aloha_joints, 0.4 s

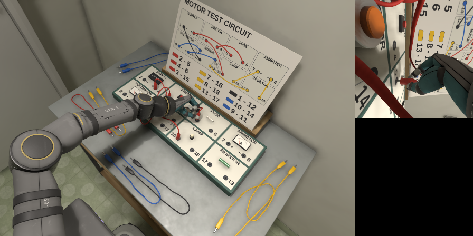R joints -70 80 -63 81 -17 22 49, 621 136 65, 29 -70 -65, 96 18 23, 0, tips 7 31 104, 14 47 106, 6 38 53. Torso joints 541. Base. Camera 220 -93 744, 42 33 -84, 67 -74 4
[-1.218, 1.393, -1.095, 1.415, -0.290, 0.387, 0.855, 0.00, 0.007, 0.031, 0.104, 0.014, 0.047, 0.106, 0.006, 0.038, 0.053, 0.541, 0.000, 0.000, 0.000]

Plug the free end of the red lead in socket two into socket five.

[-1.210, 1.430, -1.089, 1.395, -0.282, 0.386, 0.876, 0.00, 0.017, 0.065, 0.084, 0.022, 0.012, 0.083, 0.006, 0.038, 0.052, 0.541, 0.000, 0.000, 0.000]
